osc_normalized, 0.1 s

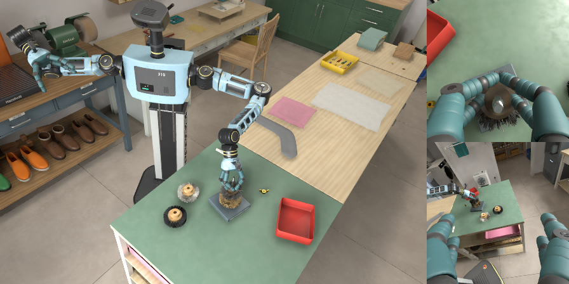R 416 -286 504, 44 78 -44, 78 -58 -25, 112, tips 19 -66 131, 19 66 131, -19 66 131, -19 -66 131. L 519 437 141, 51 23 -83, 41 -91 0, 0, tips 19 8 128, 19 -6 126, -19 -24 132, -19 24 132. Base. Camera 1348 393 1158, -73 -5 -68, -13 99 7

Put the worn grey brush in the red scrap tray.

[0.002, 0.002, 0.000, 0.000, 0.000, 0.000, -1.00, 0.000, 0.000, 0.000, 0.000, 0.000, 0.000, 0.000, 0.000, 0.000, 0.000, 0.000, 0.000, 0.001, 0.002, 0.119, 0.000, 0.000, 0.000, 0.75, 0.000, 0.000, 0.000, 0.000, 0.000, 0.000, 0.000, 0.000, 0.000, 0.000, 0.000, 0.000, 0.000, 0.000, 0.000]
